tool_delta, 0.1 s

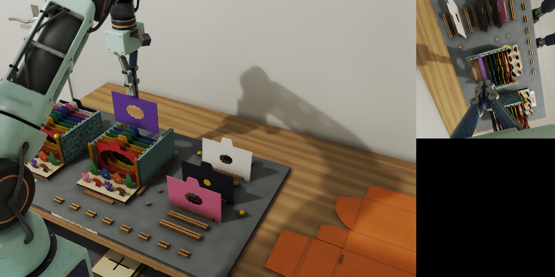R -218 555 1068, 1 100 0, -47 1 -88, 1. Base. Camera 1620, 0 56 83, 100 0 0

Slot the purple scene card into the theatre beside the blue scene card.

R501500503500500500499
